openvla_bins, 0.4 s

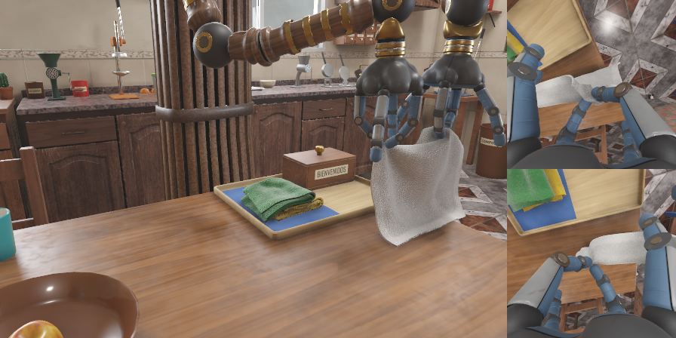R 292 -59 777, 5 96 28, 88 9 -46, 1, tips 0 -12 175, 116 0 177, 0 9 174, -115 0 177. L 453 -87 841, -7 97 22, 66 -11 74, 4, tips 0 13 176, 116 0 177, 1 -10 174, -116 0 177. Base. Camera 389, 0 -95 -30

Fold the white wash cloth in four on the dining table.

100 105 107 127 116 122 0 128 128 128 128 128 128 128 128 128 128 128 128 97 105 115 128 111 122 0 128 128 128 128 128 128 128 128 128 128 128 128 128 128 128
